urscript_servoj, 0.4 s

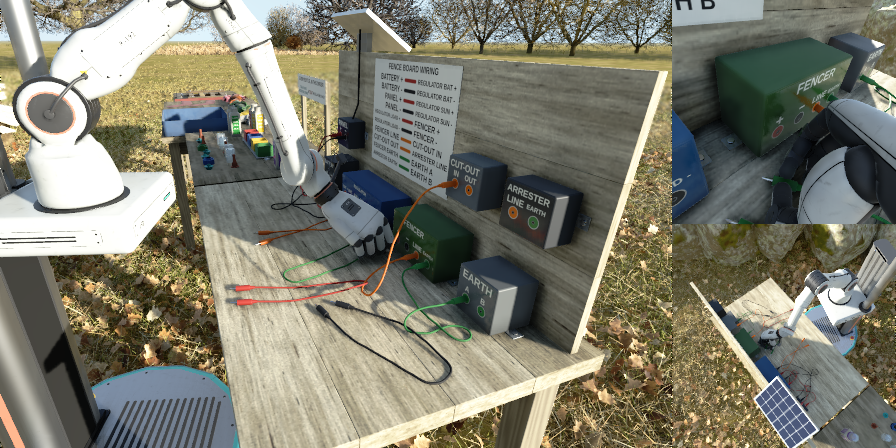R joints -15 46 114 59 -32 23, 688 112 -3, 30 29 -91, 69 -72 0, 0, tips 25 52 154, 27 79 156, 9 61 96, -14 57 86, -30 57 77. Torso joints 591. Base. Camera 520 -806 495, 6 91 -42, 100 -7 0
servoj([-0.2610, 0.8024, 1.9894, 1.0240, -0.5668, 0.4077])
rq_move(255)
set_thumb([0.025, 0.052, 0.154])
set_index([0.027, 0.079, 0.156])
set_middle([0.009, 0.061, 0.096])
set_ring([-0.014, 0.057, 0.086])
set_little([-0.030, 0.057, 0.077])
set_torso([0.591])
set_base([0.000, 0.000, 0.0000])

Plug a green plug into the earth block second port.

servoj([-0.2613, 0.7921, 1.9963, 1.0300, -0.5638, 0.3989])
set_thumb([0.028, 0.076, 0.142])
set_index([0.031, 0.057, 0.143])
set_middle([0.009, 0.063, 0.091])
set_ring([-0.014, 0.060, 0.081])
set_little([-0.030, 0.059, 0.074])
set_base([0.000, 0.000, -0.0001])
